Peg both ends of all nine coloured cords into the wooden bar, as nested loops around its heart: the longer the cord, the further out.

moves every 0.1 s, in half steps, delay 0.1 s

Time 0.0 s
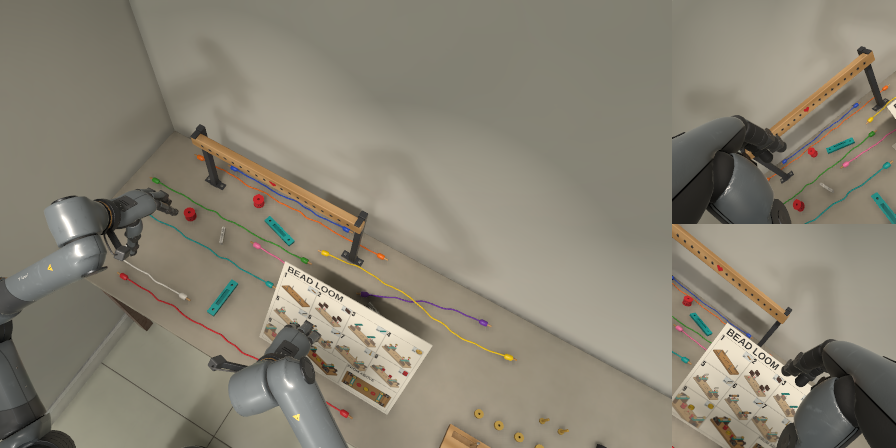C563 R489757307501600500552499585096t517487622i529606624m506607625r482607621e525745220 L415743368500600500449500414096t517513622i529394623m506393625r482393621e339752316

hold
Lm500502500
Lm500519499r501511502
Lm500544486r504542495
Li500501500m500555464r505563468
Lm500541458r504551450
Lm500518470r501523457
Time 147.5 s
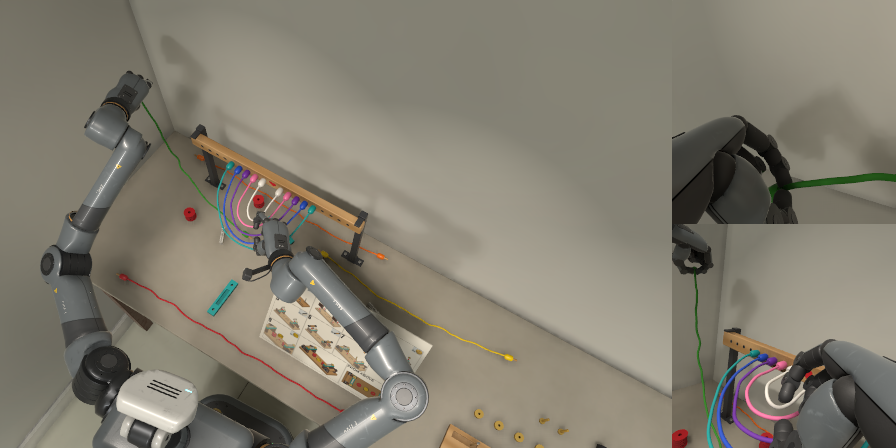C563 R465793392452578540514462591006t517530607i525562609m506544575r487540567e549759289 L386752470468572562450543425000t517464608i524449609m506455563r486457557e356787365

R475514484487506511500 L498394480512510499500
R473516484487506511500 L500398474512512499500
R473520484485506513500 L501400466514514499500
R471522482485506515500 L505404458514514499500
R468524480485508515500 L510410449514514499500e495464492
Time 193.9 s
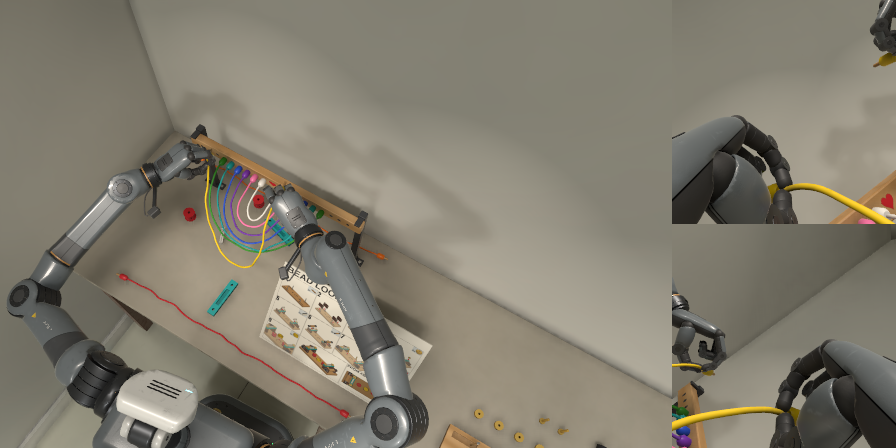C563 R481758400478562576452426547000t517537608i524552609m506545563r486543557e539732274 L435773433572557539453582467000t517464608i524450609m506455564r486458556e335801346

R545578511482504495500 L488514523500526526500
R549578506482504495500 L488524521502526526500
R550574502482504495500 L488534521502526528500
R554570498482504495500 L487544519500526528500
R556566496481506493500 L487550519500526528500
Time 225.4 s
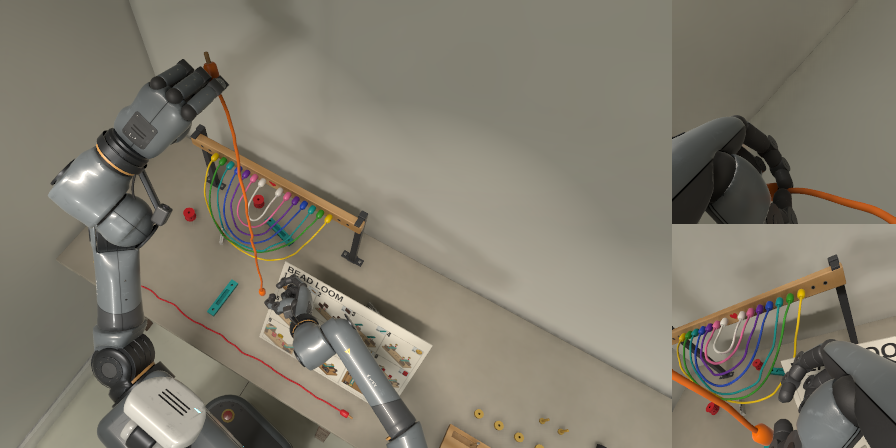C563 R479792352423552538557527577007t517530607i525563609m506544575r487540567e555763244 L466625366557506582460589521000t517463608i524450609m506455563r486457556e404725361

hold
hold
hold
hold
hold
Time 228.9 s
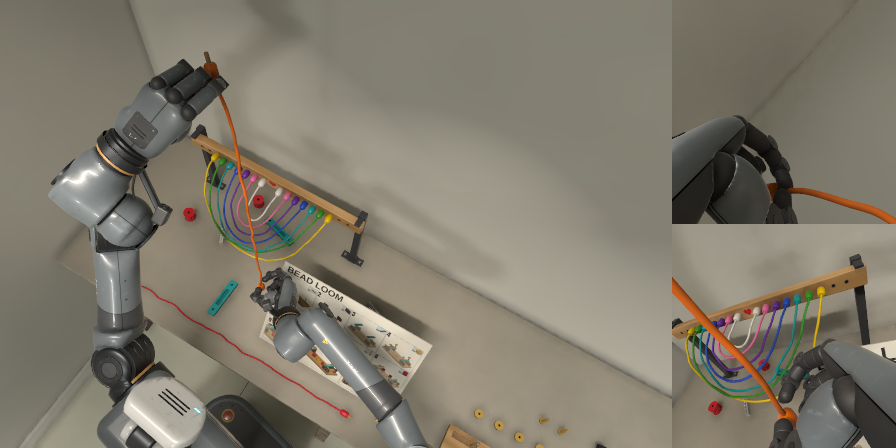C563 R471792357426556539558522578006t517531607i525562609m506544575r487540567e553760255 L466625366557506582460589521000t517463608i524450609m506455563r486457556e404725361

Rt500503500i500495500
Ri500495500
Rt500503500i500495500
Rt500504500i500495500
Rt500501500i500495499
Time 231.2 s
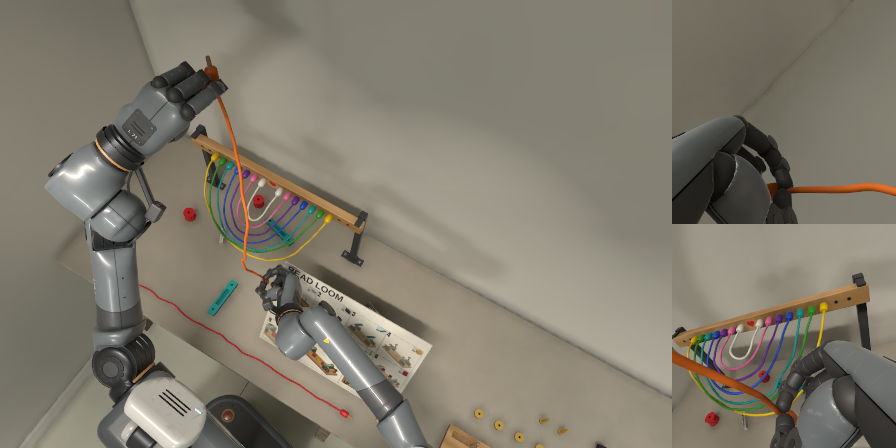C563 R474789360430558542558513580000t517536608i524552610m506544571r487540563e553759255 L464632369560513579457588519000t517463608i524450609m506455563r486457556e401727363

R525462538524494476500 L474582554480516522500t501490495i499508494
R525464536524494474500e494482502 L474588554480516522500t502489494i499510493
R523470534524494474500 L474588552480516524500t502487493i499511492
R518476531522492474500 L474590552482516523500t502486493i499512491
R516482531520490474500 L476590550482514521500t502485492i499513490
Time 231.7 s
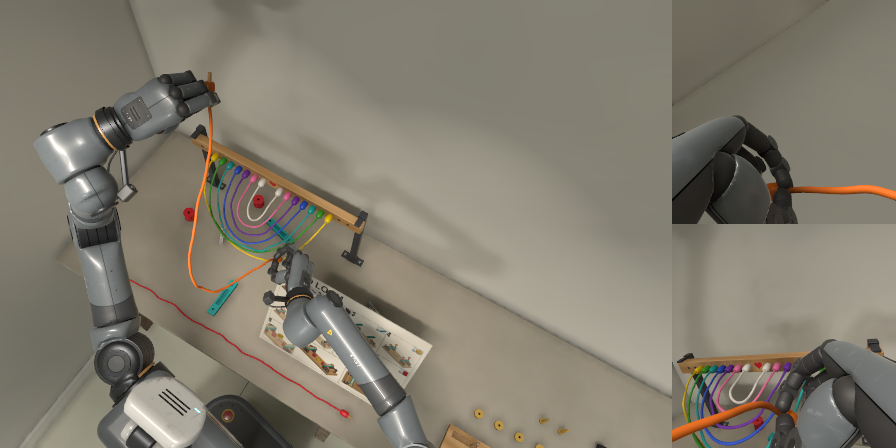C563 R480781369440562551554484583000t517536608i524552610m506544571r487540563e552756256 L458653382565536567443582512000t517463608i524450609m506455563r486457556e387740369

R514490531520490474500 L478592550482514521500e448540502
R512496531520490474500 L480592550482514521500e450538498
R510502531518490475500 L482594550482514521500e456538495
R508506531516490475500 L484594549481512519500
R508510531514490475500 L484594549483512519500
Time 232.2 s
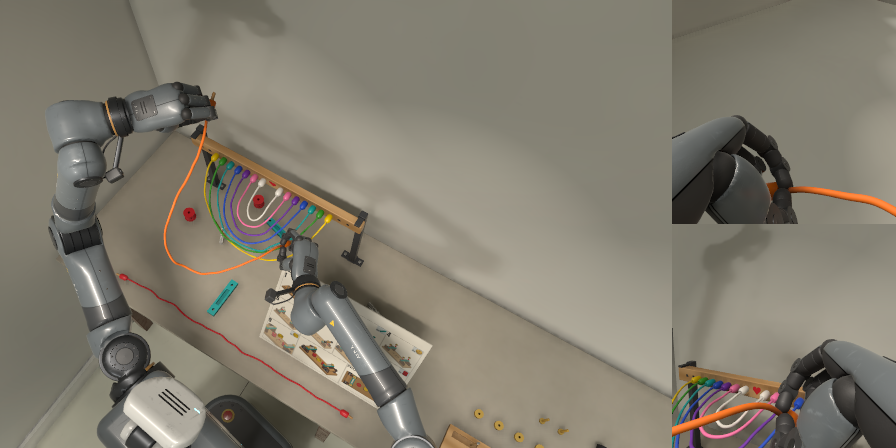C563 R484779378451566557538457582000t517536608i524552610m506544571r487540563e550756259 L452680396564558550430571508000t517463608i524451609m506455563r486457556e373752370

R508514531514488475500 L484596547483512519500
R508516531512488477500 L485596545483510517500
R510516531512490477500 L483598545485510517500
R508514529510490477500 L481596546487510517500
R510514527510488475500 L479598546485508515500
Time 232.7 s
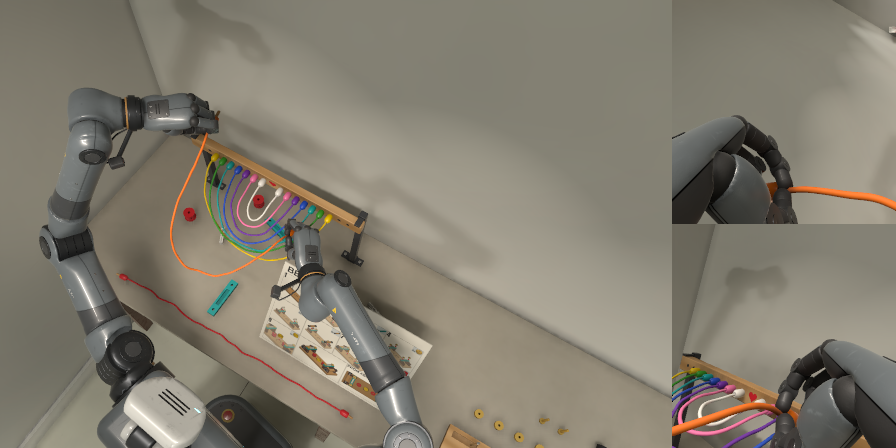C563 R487783388462569561515440578000t517536608i524552610m506544571r487540563e548756265 L447709409557576533419558507000t517463608i524451609m506455563r486457556e365761368

R510514525508488475500 L479598544487508515500
R512514523508490477500 L477598542487508515500
R512510521506490477500 L475596542489508513500
R516510519504490478500 L475596540489506511500e492536501
R517506515504490478500 L473596540489506511500e492534497
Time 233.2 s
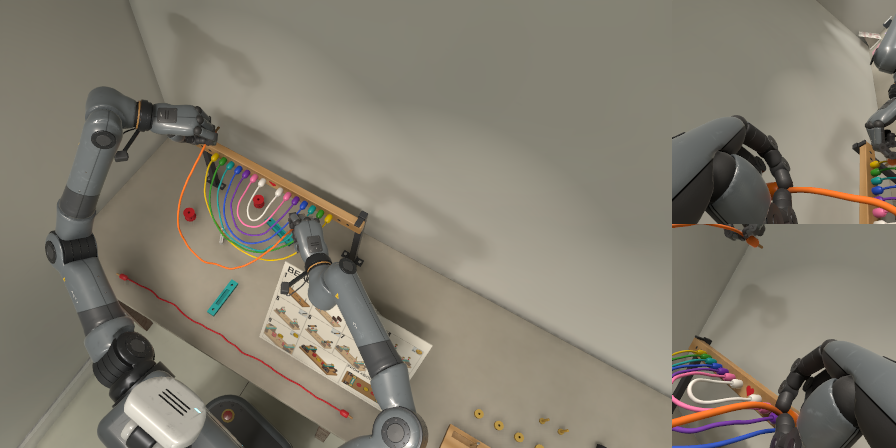C563 R491786395471573562492433574000t517536608i524552610m506544571r487540563e544750270 L441737421549585519413549507000t517463608i524451609m506455563r486457556e363773369

R519506511502490478500 L471598540491506511500t502487493i499511492
R525506508502492476500 L471596538493506509500t502488494i499510493
R527504506500492476500 L469594539493504509500t501492497i499507496
R530506504498492478500 L469596541491504509500
R534506499498492478500 L471596540492504507500t501492496
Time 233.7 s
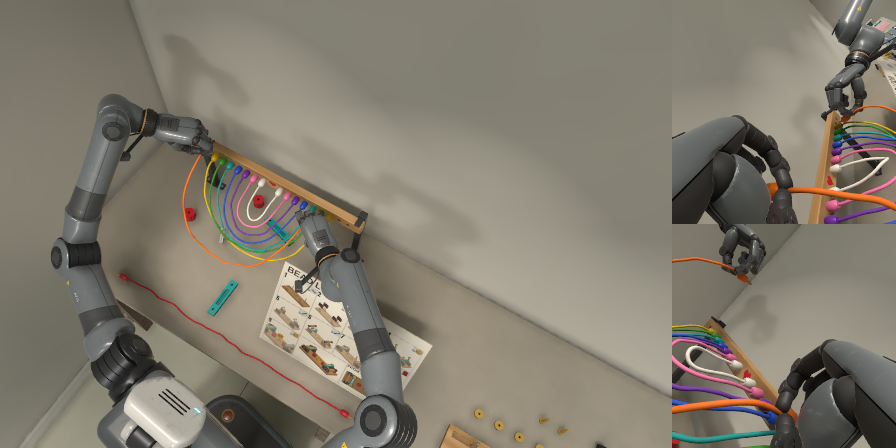C563 R497788398482577562471436571000t517536608i524552610m506544571r487540563e535738273 L432764432543590509410542507000t517463608i524450609m506455563r486457556e362783369

R542510495498492476500 L471596540494502506500e502524500
R544514493496492476500 L473594540494502504500e504518502
R544514493494494480500 L475584536494502504500
R537514491495494484500 L480572532496502504500
R528512494497496488500 L488550523i499508495
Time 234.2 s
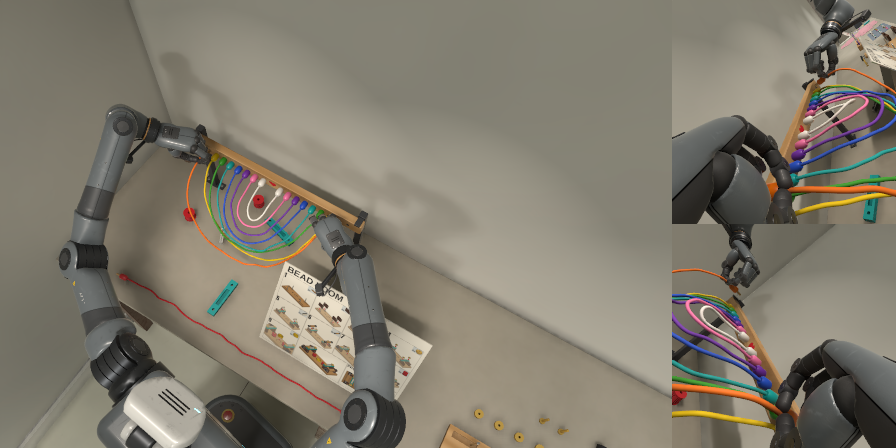C563 R508792397493581559455445570000t517536608i524552610m506544571r487540563e528730274 L425787442539592503408539508000t517463609i524450609m506455563r486457556e363790369

R520508494497498492500 L493530515i499507495
R510504495 L496512504500500500500
R502502498500500498500 L496502500
R498500500
hold
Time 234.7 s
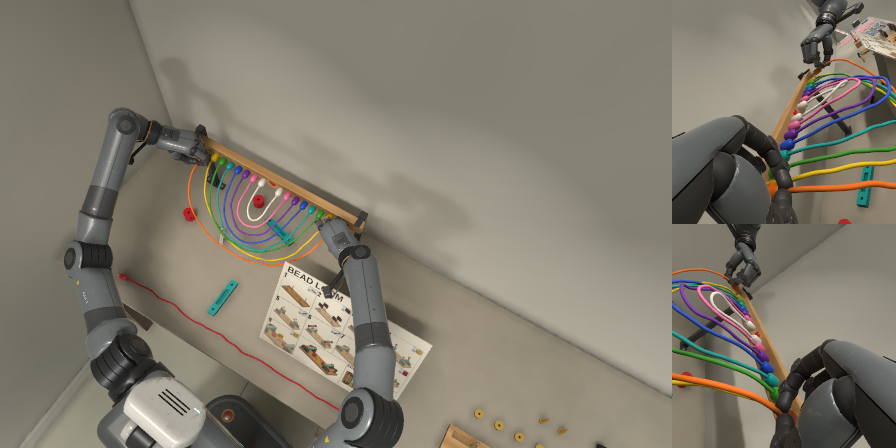C563 R512794395497582557450449570000t517536608i524552610m506544571r487540563e527730274 L423795445539592502408539508000t517463608i524450609m506455563r486457556e365792370

hold
hold
hold
hold
hold
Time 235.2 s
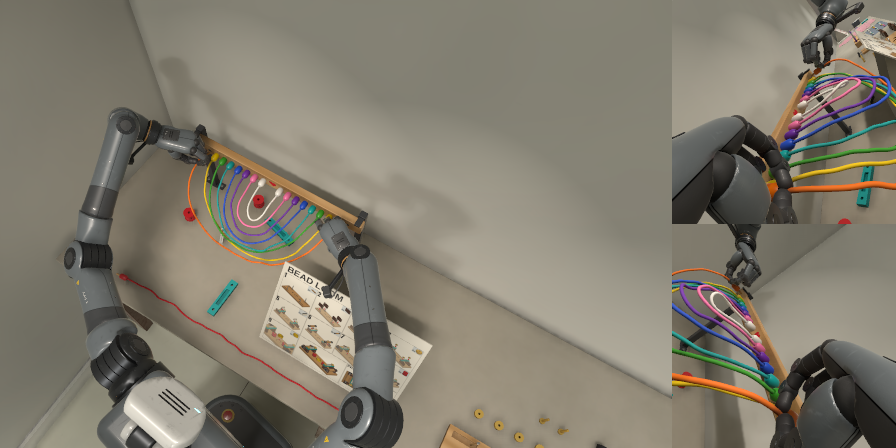C563 R512794396497582557450449570000t517536608i524552610m506544571r487540563e527730274 L423795445539592502408539508000t517463608i524450609m506455563r486457556e365792370

hold
hold
hold
Lm500501503
Lm500500505
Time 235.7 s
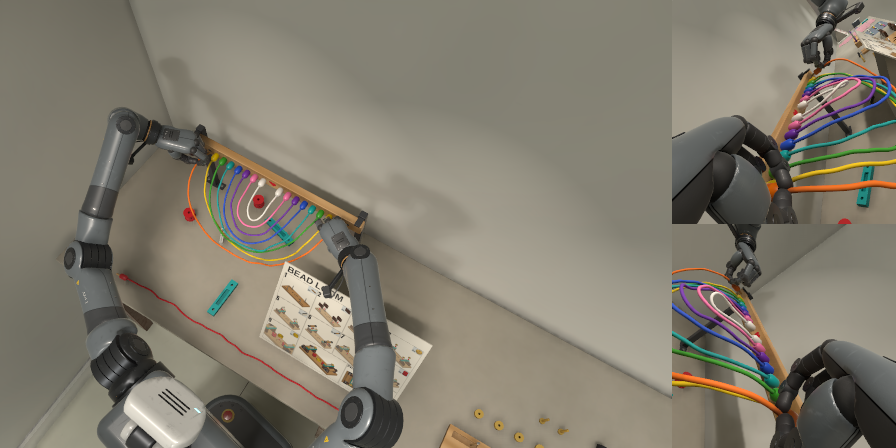C563 R512794396497582557450449570000t517536608i524552610m506544571r487540563e527730274 L423795445539592502408539508000t517463608i524450609m506455563r486457556e365792370

Lm500500505
Lm500500505
hold
Lm500501503
Lm500502502
hold
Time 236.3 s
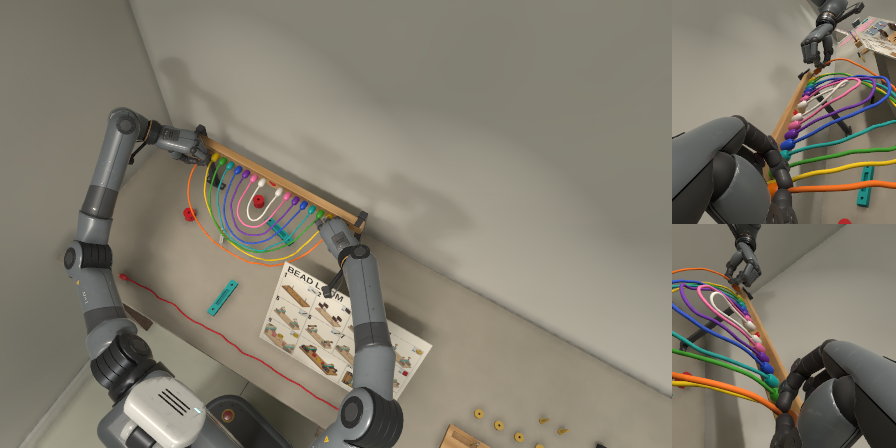C563 R512794396497582557450449570000t517536608i524552610m506544571r487540563e527730274 L423795445539592502408539508000t517463608i524450609m506456572r486457556e365792370

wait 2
Lm500501503
Lm500500504
Lm500500504
Lm500500504
Lm500501503
Lm500501503
Lm500501503
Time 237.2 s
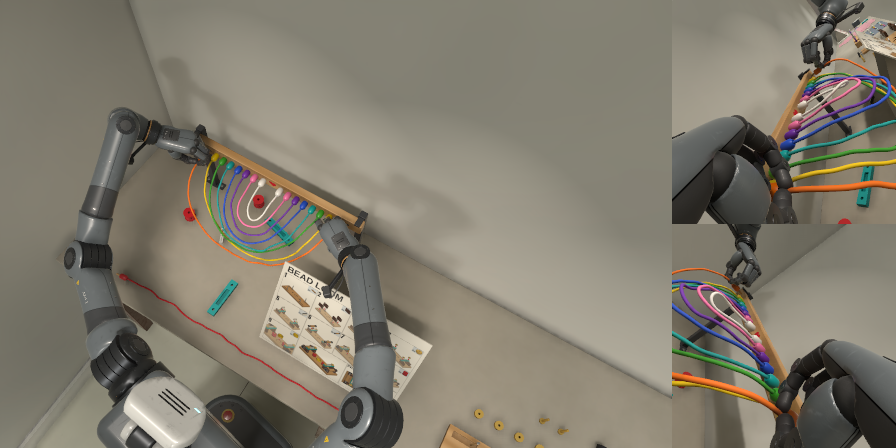C563 R512794396497582557450449570000t517536608i524552610m506544571r487540563e527730274 L423795445539592502408539508000t517463608i524450609m506459580r486457556e365792370

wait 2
R502500500502500506500 L500502500500496500500
R504500500503502512500 L500502500500490500500
R508500497506502520500 L498504502500482500500
R508500497508502525500 L498504504502478498500
R506500498506502522500 L498504502502482498500
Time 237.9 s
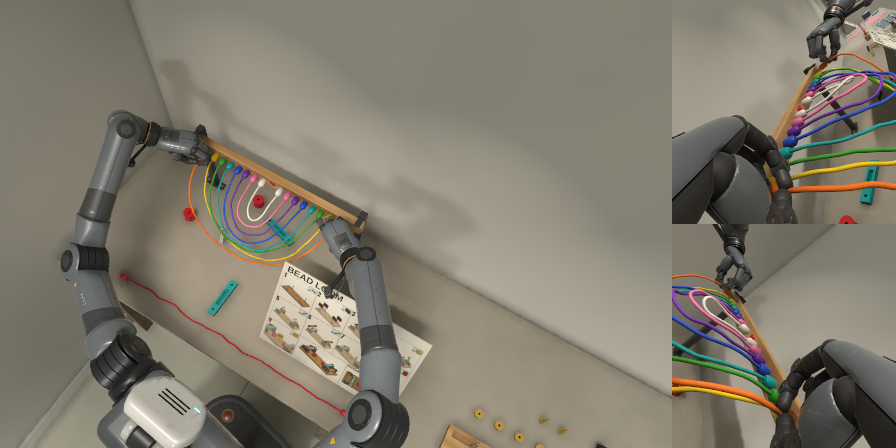C563 R513794396491580559455444570000t517536608i524552610m506544571r487540563e531733273 L423795446539592505408539501000t517463608i524450609m506460581r486457556e362794368

R504500498505502516500 L498504502500488500500
R502500498 L500502502500494500500
R502500500 L500500500
hold
hold
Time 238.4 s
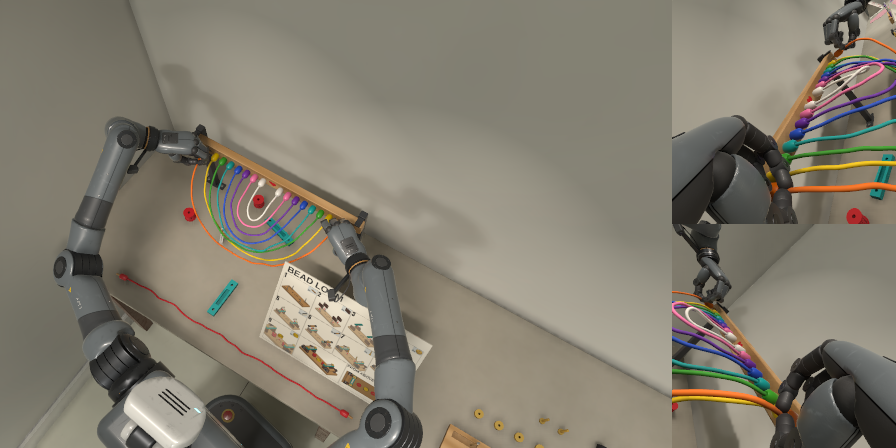C563 R514794395483576562463436568000t517536608i524552610m506544571r487540563e537739270 L423796447539592509408539492000t517463608i524450609m506460581r486457556e359796365

L500506502
L500510504
L500510506
L502508506498498500500
L504504506
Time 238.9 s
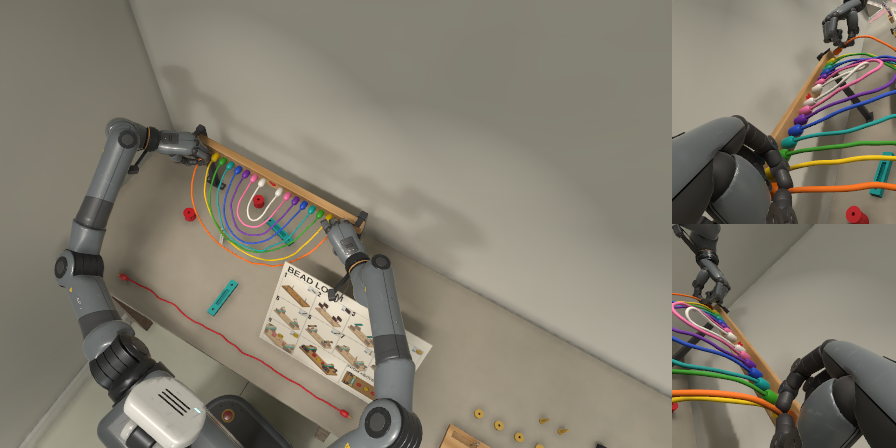C563 R514794395483576562463436568000t517536608i524552610m506544571r487540563e537739271 L422798447539592509408539492000t517463608i524450609m506460581r486457556e359796365

L505500508
L505498508
L505498508
L505496508504500500500
L505494510508498497500
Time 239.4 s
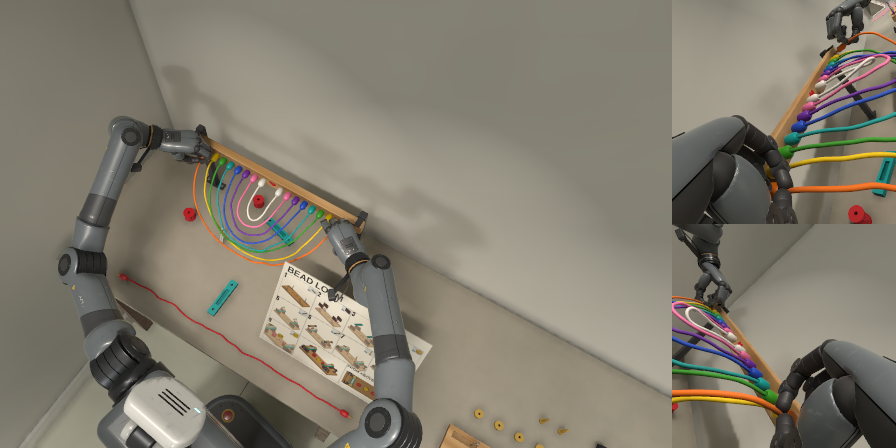C563 R514794395483576562463436568000t517536608i524552610m506544571r487540563e537739271 L424798449538592509408539491000t517463608i524450609m506460581r486457556e361796367

L507496512508498495500m500501502
R502502500 L507500512508498495500
Lm500501503
Lm500501503
hold
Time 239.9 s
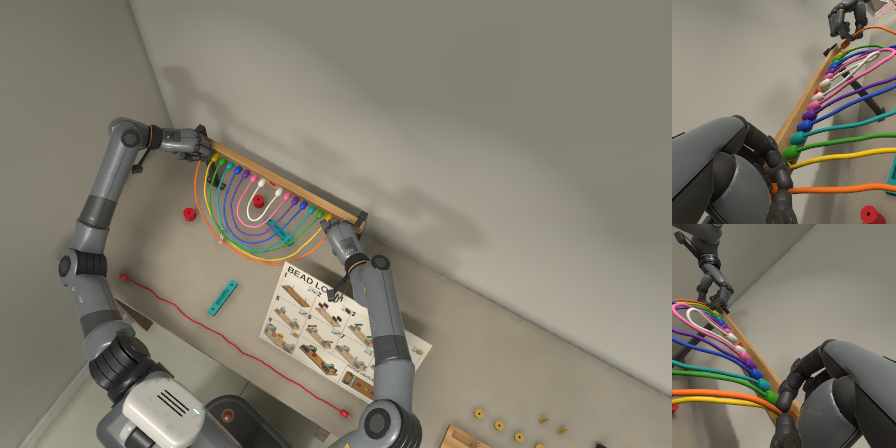C563 R513794395483576562463436568000t517536608i524552610m506544571r487540563e537739271 L424798451541590515410542492000t517464608i524451609m506460584r486457556e361797366

Lm500501503
L504502506
L507502512
L511504515
L514506521m500501503
L516510529
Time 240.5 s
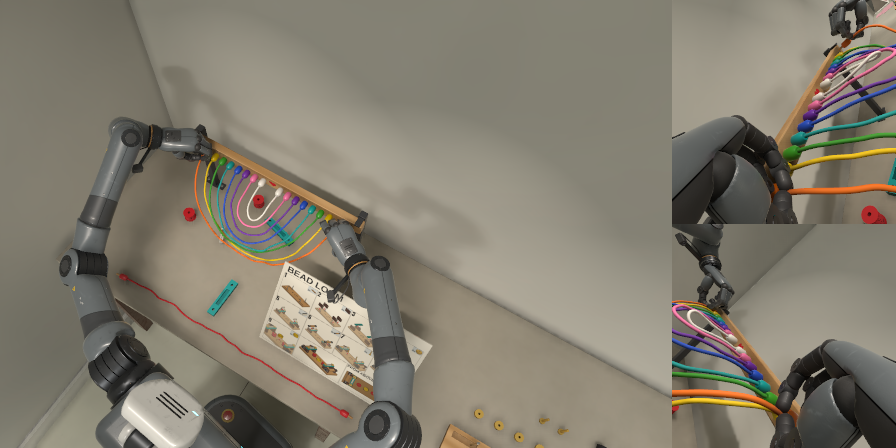C563 R513793394483576563463436567000t517536608i524552610m506544571r487540563e537739271 L425797451541590515410542492000t517465608i524452608m506462588r486457556e362797367

R505506510498500502500 L514510529m500500503
Li500503498m500499504
R507510513 L514512529m500498505
Lm500497506
hold
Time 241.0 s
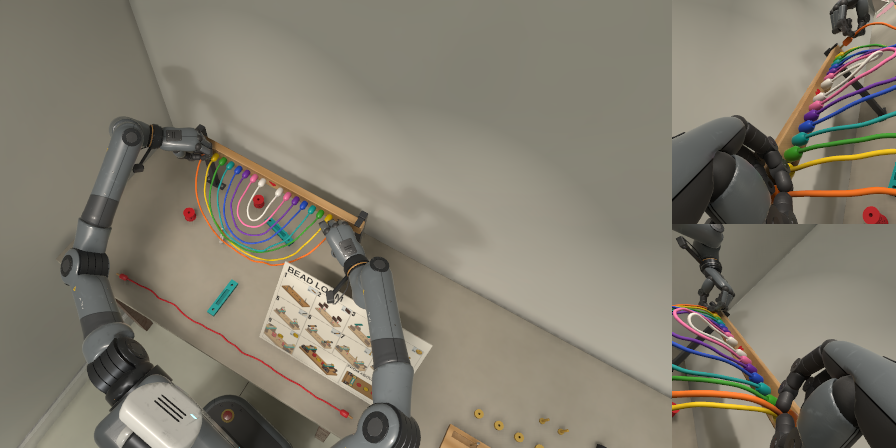C563 R512793394482576562463436567000t517536608i524552610m506544571r487540563e537739271 L425797451541590515410542492000t517466608i524453608m506464590r486457556e363797368

hold
L507508513e492492497
L500502502e481494489
L500502500m500499504
R500502504 L500502500500500500500m500499504
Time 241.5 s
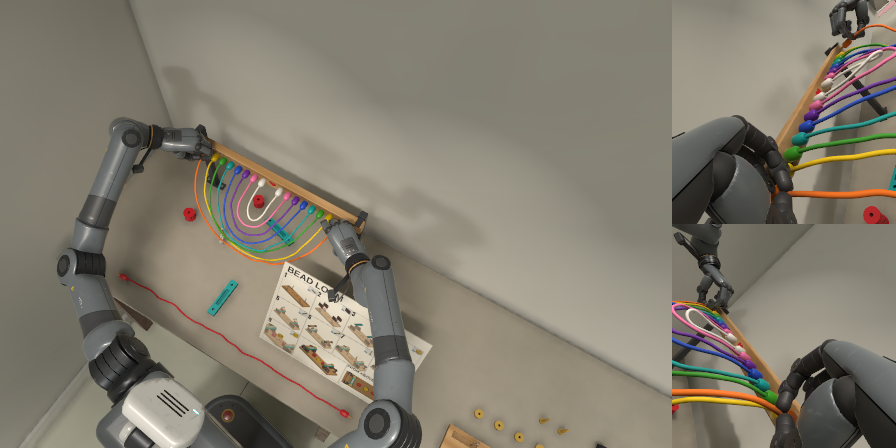C563 R514794395482576562464436568000t517536608i524552610m506544571r487540563e537739271 L425797451541590515410542492000t516466609i524452609m506463592r486457556e361796366

hold
R500500502 L502502502m500499504
R498502504 Lm500498504
L500502504m500498505
hold
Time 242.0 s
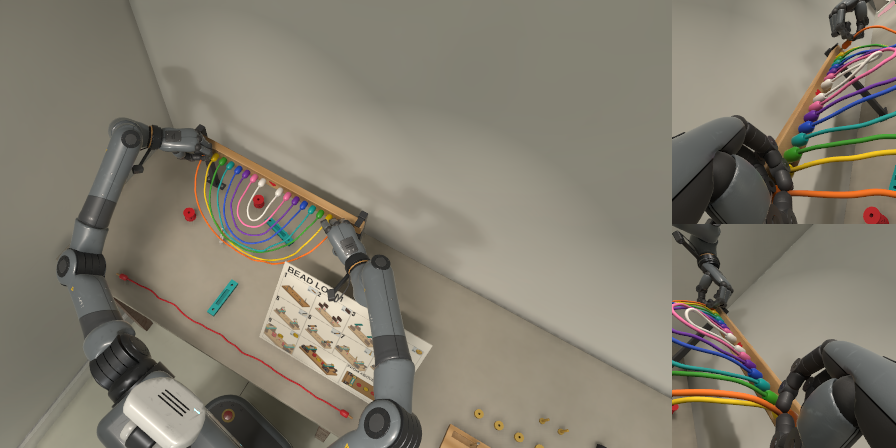C563 R513794395482576562464436568000t517536608i524552610m506544571r487540563e537739271 L425797451541590515410543492000t516465609i524451609m506463594r486457556e361796366

L502502502m500500503
Lm500499503
hold
L504504504m500499504
R502500500 L507506510
L509508517m500498504
L510512525
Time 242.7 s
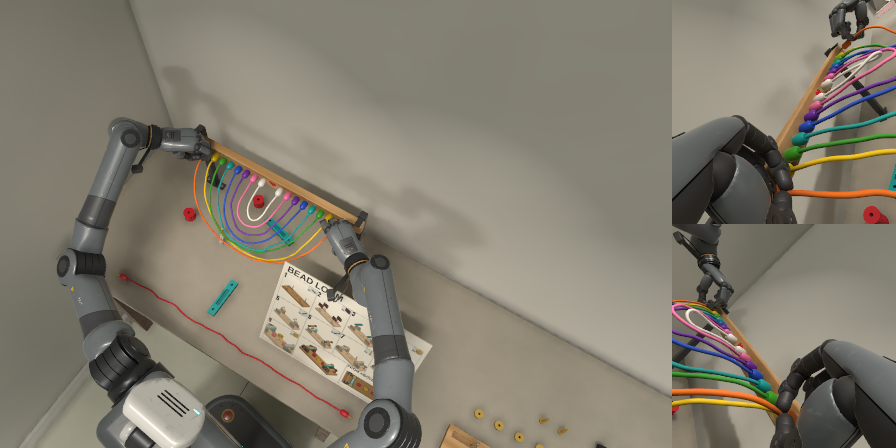C563 R513793395482576562464436568000t517536608i524552610m506544571r487540563e537739271 L424797451541590515410543492000t516465609i524451609m506464596r486457556e361796366

R504506506 L508512531i500503498m500498504
L508510531m500497505
R507510512 L510508531
L514508529m500495506
L518508527m500494507
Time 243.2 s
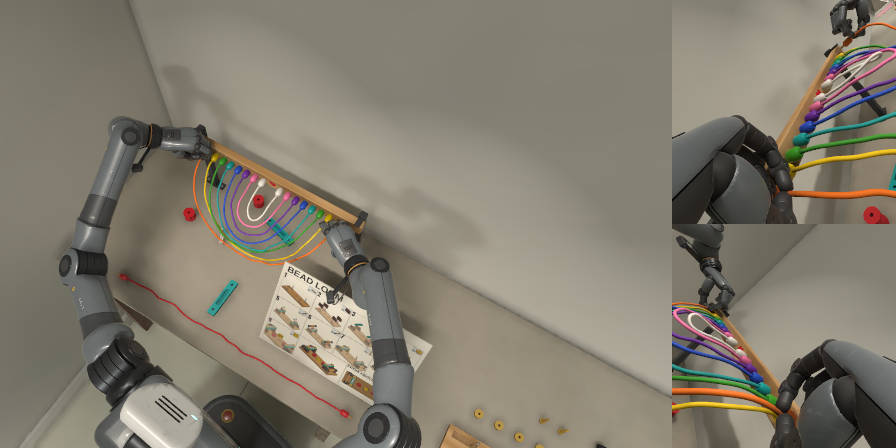C563 R513793393482576563463436567000t517536608i524552610m506544571r487540563e537739271 L424797451541590515410542492000t516465609i524452609m506464596r486457556e363796368

L520510525i500501499
L522512524
L522516522
R509508511 L517520519m500500503
L514522519m500500503
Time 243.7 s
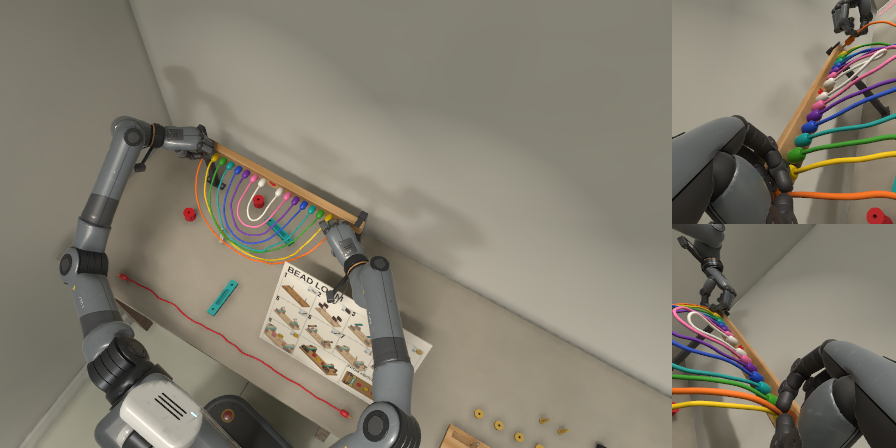C563 R513793394482576562463436568000t517536608i524552610m506544571r487540563e537739271 L426797452541590516410543492000t516467609i524452608m506463597r486457556e363796368

L512524521m500501502
L508526521
L504526524
L502524526m500500503
R501508514 L500520526
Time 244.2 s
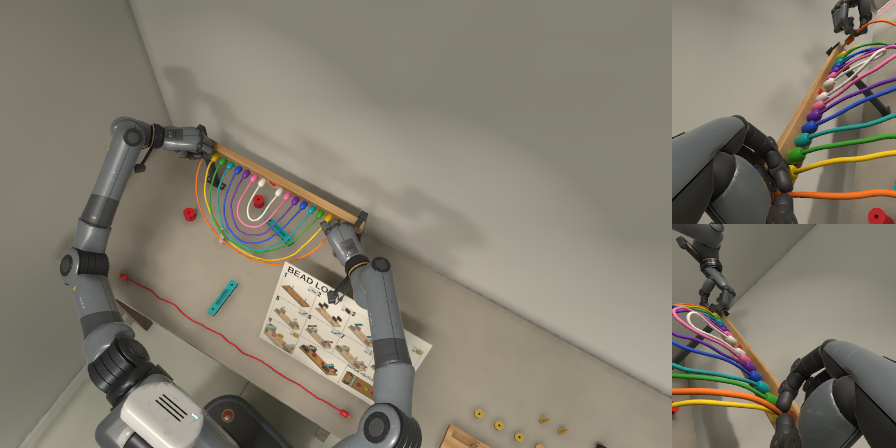C563 R513793394482576562463436568000t517536608i524552610m506544571r487540563e537739271 L426797452541590516410543492000t516467609i524452608m506463597r486457556e363796368

L504518526
L510518523
R501508514 L508518521
hold
hold
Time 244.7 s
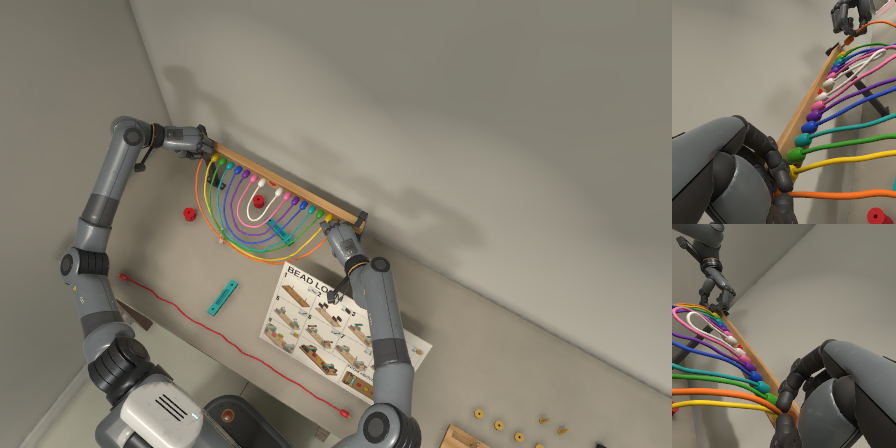C563 R513793394482576562464436568000t517536608i524552610m506544571r487540563e537739271 L426797452541590516410543493000t517467609i524452608m506463598r486457556e363796368

hold
L501512510
L496508500
L496506498m500500503
L498506498
